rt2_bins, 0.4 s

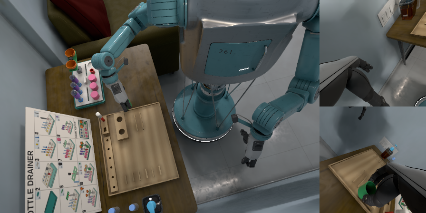R 200 -445 850, 1 0 -100, 93 36 1, 34, tips 15 21 125, 24 70 125, 6 70 125. L 420 37 881, -28 0 -96, -96 0 28, 96, tips 15 12 123, 21 -106 124, 4 -106 125. Base. Camera 592 -231 1717, -39 -6 -92, 1 100 -7

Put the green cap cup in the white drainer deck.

0 59 71 136 129 127 114 205 128 128 128 128 128 128 128 128 128 128 128 128 128 128 128 0 128 128 128 128 128 128 128 128 128 128 128 128
